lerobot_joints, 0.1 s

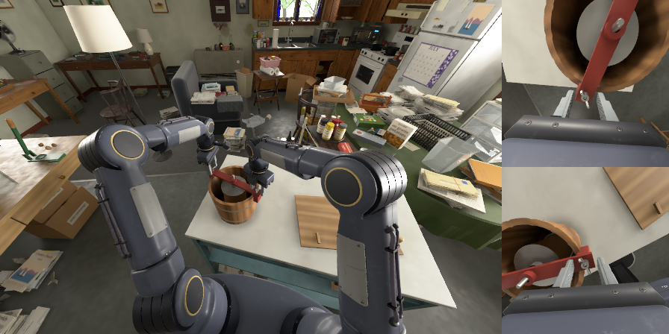R joints -41 51 -5 75 -13 66 72, 466 91 237, 0 0 -100, -46 -89 0, 44. L joints 17 34 14 78 -30 69 -85, 534 321 237, 0 0 -100, -100 1 0, 44. Torso joints 576. Base. Camera 52 21 792, 68 16 -71, 23 -97 0
{"right_j1.pos": -41.2, "right_j2.pos": 51.3, "right_j3.pos": -4.6, "right_j4.pos": 75.4, "right_j5.pos": -13.5, "right_j6.pos": 66.3, "right_j7.pos": 71.8, "right_grip.pos": 40, "left_j1.pos": 16.9, "left_j2.pos": 34.1, "left_j3.pos": 14.3, "left_j4.pos": 78.2, "left_j5.pos": -30.1, "left_j6.pos": 69.4, "left_j7.pos": -84.9, "left_grip.pos": 40, "t1.pos": 576.2, "forward.pos": 0.0, "left.pos": 0.0, "turn_left.pos": 0.0}

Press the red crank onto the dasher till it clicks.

{"right_j1.pos": -41.3, "right_j2.pos": 50.7, "right_j3.pos": -4.5, "right_j4.pos": 75.1, "right_j5.pos": -13.4, "right_j6.pos": 67.3, "right_j7.pos": 71.7, "right_grip.pos": 40, "left_j1.pos": 16.7, "left_j2.pos": 33.7, "left_j3.pos": 14.4, "left_j4.pos": 77.7, "left_j5.pos": -29.9, "left_j6.pos": 70.3, "left_j7.pos": -85.0, "left_grip.pos": 40, "t1.pos": 576.3, "forward.pos": 0.2, "left.pos": 0.2, "turn_left.pos": 0.0}
